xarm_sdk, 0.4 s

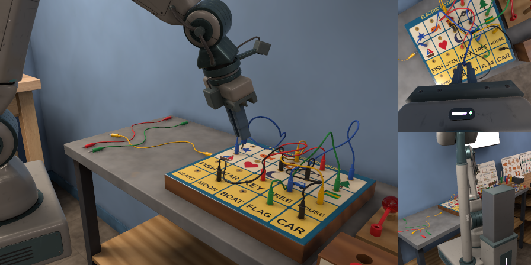R 504 -247 989, 35 -3 -94, -11 -99 -1, 10. Base. Camera 96 -759 1222, 48 81 -34, 86 -51 0
arm.set_servo_cartesian([503.7, -247.4, 989.0, -179.5, -20.5, -6.5])
arm.set_gripper_position(74)
base.move(0.0, 0.0, 0.0)

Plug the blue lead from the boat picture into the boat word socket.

arm.set_servo_cartesian([492.9, -262.7, 929.7, -179.7, -32.9, 2.1])
arm.set_gripper_position(0)
